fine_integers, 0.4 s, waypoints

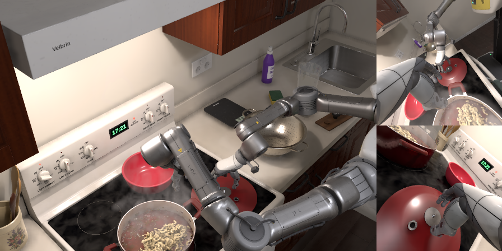R 541 251 57, 1 0 -100, 76 65 0, 62, tips 12 11 134, 26 89 136, 7 89 136, -11 43 71. L 519 496 271, 0 0 -100, -17 98 0, 52, tips 13 -17 134, 25 -84 135, 7 -84 135, -11 -85 131. Base. Camera -188 1194 1248, 56 -57 -60, -72 -69 -1
54142,25104,5692,13198,28454,44,6168,1214,1146,13425,2600,8944,13570,689,8925,13558,-1071,4343,7092,51947,49630,27097,2727,-31259,2,5160,1304,-1661,13370,2471,-8449,13481,657,-8433,13498,-1104,-8537,13099,0,0,0

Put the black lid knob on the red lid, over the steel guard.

53610,20469,12496,13358,28459,9,6148,1179,1139,13424,2597,8965,13571,685,8944,13561,-1125,4301,7127,51914,49622,27120,2744,-31282,177,5206,1336,-1666,13375,2468,-8467,13483,660,-8439,13494,-1103,-8614,13097,-6,-80,-1
